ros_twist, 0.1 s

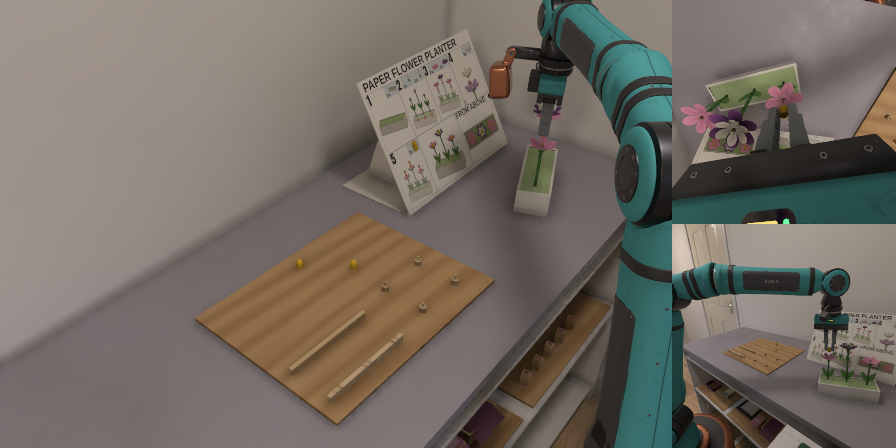R 680 -342 192, 0 0 -100, -70 72 0, 13. Camera -219 568 819, 73 -36 -58, -45 -89 -1

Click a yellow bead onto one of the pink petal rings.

twist: {linear: {x: -0.009, y: -0.009, z: -0.016}, angular: {x: 0.00, y: 0.00, z: 0.00}}
gripper: {position: 0.000}
